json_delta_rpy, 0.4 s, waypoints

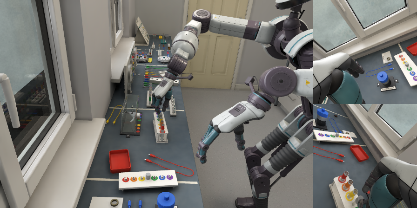R 713 165 138, 1 -2 -100, 67 74 -1, 7, tips 22 39 153, 24 78 154, 8 54 92. L 489 674 308, 0 0 -100, -90 -44 0, 119, tips 22 14 152, 30 -130 154, 6 -130 154. Base. Camera 643 1279 777, 8 -88 -48, -99 -11 4

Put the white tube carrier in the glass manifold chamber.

{"right": {"position": {"x": 0.3, "y": 0.0, "z": -19.6}, "grip": 0.11, "thumb": {"thumb_x": -0.2, "thumb_y": -4.3, "thumb_z": 1.1}, "index": {"index_x": -0.7, "index_y": 3.5, "index_z": 0.9}, "middle": {"middle_x": 0.0, "middle_y": 0.9, "middle_z": 0.9}}, "left": {"position": {"x": 0.1, "y": 0.1, "z": -0.1}}, "base": {"forward": 0.0, "left": 0.2, "turn_left": 0.0}}
